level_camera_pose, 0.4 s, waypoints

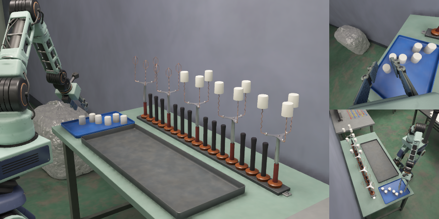R -426 598 1847, 16 71 68, 97 0 -23, 46. Base. Camera 696, -1 32 95, 100 2 0
R393649712516571568597500477046 B500500500

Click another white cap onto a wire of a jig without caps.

R394663712
